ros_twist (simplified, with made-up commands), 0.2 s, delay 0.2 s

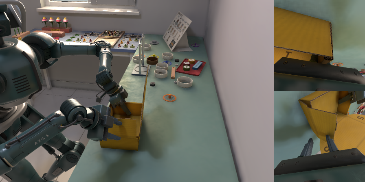R 536 -143 889, 45 52 -72, -8 83 55, 44. L 516 117 783, 51 4 -86, -8 100 0, 9. Base. Camera 721 -722 1415, -16 84 -51, 98 19 0

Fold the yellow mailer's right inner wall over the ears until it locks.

right_twist: {linear: {x: -0.004, y: 0.066, z: -0.077}, angular: {x: -0.11, y: -0.09, z: -0.03}}
right_gripper: {position: 0.068}
left_twist: {linear: {x: 0.000, y: 0.000, z: 0.000}, angular: {x: 0.00, y: 0.00, z: 0.00}}
left_gripper: {position: 0.006}
cmd_vel: {linear: {x: 0.000, y: 0.000}, angular: {z: 0.00}}
